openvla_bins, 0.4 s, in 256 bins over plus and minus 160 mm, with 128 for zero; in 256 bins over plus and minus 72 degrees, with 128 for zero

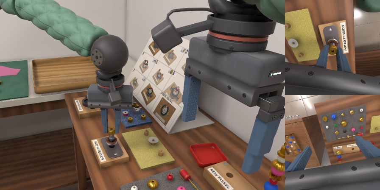R 99 53 318, -4 90 43, -44 -40 80, 110. L -85 90 646, -4 90 44, -100 -4 -2, 21. Camera 447, 4 -90 -43

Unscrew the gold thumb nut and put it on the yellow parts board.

128 128 128 128 128 128 255 128 128 128 130 86 108 71
